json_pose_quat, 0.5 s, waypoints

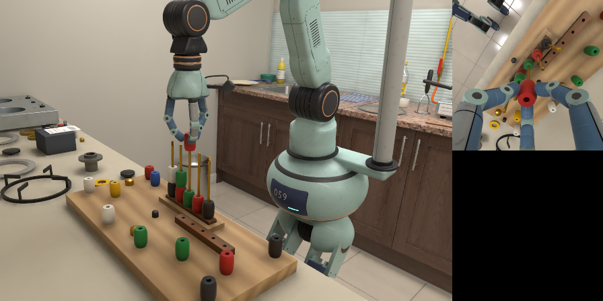R 449 -2 227, -3 0 -100, 99 14 -3, 22, tips 0 -20 146, 17 9 145, -16 8 146. Base. Camera 909 625 450, -64 -70 -31, -74 67 4
{"arm": {"position": [0.449, -0.002, 0.227], "rotation": [0.012, -0.656, -0.755, 0.009], "gripper": 0.022, "thumb": [0.000, -0.020, 0.146], "index": [0.017, 0.009, 0.145], "middle": [-0.016, 0.008, 0.146]}, "base": [0.000, 0.000, 0.000]}

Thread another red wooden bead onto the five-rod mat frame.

{"arm": {"position": [0.448, -0.002, 0.156], "gripper": 0.007, "thumb": [0.000, -0.009, 0.141], "index": [0.007, 0.001, 0.140], "middle": [-0.004, -0.001, 0.139]}}
